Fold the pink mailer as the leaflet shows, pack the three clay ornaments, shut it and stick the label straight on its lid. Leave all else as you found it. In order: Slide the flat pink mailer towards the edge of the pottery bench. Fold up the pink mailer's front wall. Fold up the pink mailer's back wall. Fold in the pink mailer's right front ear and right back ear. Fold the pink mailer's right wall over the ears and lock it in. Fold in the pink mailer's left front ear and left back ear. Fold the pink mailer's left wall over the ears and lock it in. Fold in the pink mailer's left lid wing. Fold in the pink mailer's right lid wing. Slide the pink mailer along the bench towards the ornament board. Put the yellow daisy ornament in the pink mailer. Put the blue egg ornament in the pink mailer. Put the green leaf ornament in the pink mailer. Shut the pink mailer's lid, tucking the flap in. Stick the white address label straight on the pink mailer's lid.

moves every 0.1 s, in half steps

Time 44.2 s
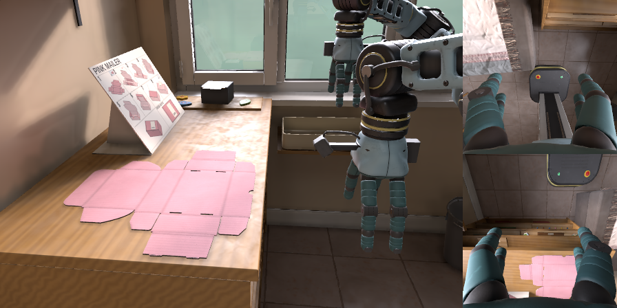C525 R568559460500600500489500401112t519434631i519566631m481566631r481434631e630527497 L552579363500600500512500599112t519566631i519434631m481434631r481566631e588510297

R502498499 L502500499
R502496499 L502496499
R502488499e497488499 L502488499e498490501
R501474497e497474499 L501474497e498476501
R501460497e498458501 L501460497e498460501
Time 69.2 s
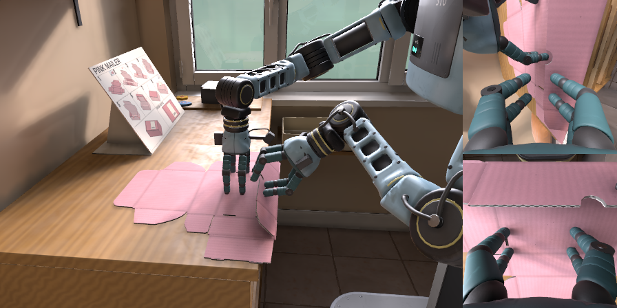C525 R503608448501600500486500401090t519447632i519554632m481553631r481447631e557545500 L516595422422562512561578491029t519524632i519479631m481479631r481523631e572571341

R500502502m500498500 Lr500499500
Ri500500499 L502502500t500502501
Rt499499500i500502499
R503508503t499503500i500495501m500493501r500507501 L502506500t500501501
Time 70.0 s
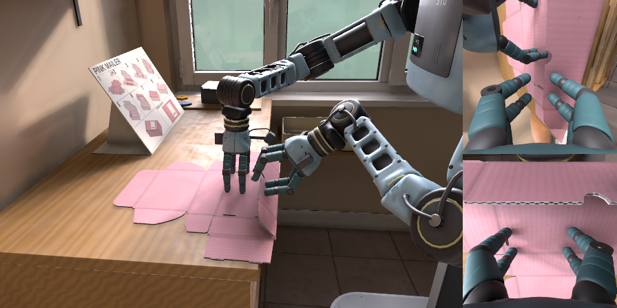C525 R503608448499600500486500401083t518450632i519550632m481546632r481454631e558545501 L517595422424564511563577491029t519523632i519479631m481479631r481522631e572571342

Rt500502500i500496500m500499500r500501500 L510442481
Rt500501500i500498500m500502500r500499500 L506448480
Rt501500500i500499500m500503500r500498500 L503466487t500498500
Ri500501500m500504500r500497500 L501484494t500498499
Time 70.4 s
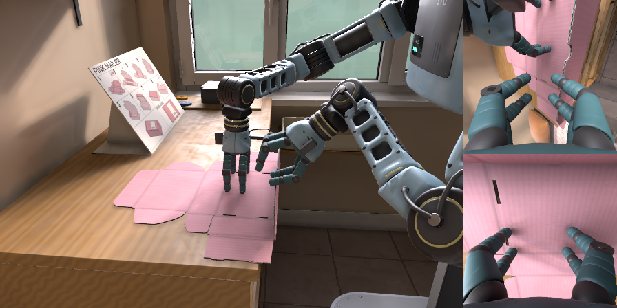C525 R503608448499600500486500401083t518450631i519549631m481546632r481453631e558545501 L519587419428569511568572490029t518524632i519479631m481479631r481522631e571570341

Rt500499500m500505500 L500494498t500498499
Ri500502500r500496500
hold
Rm500506500r500495500
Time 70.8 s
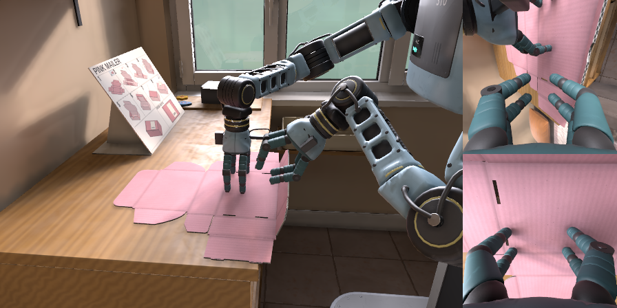C525 R503608448499600500486500401083t518450631i519549631m481546632r481453631e558545501 L519586419428569510568573490027t518522631i519479631m481479631r481522631e570570341

Rt500498500
L498500500
Ri500503500 L496500501
hold
hold
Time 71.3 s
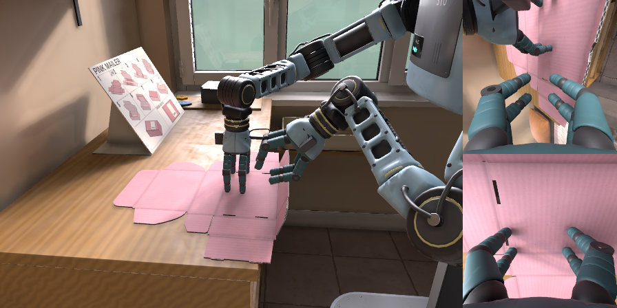C525 R503608448499600500486500401083t518449631i519549631m481546632r481453631e558545501 L519586419428569510568573490027t518522631i519479631m481479631r481522631e570570342

hold
L493512479512500487500t500503500i500497501m500497501r500503500
L489522457525500474500t500514500i500485501m500485501r500514500
L477528441542500458500i500486500m500486500e525466405
R505520503 L468526437554500448500e523454399
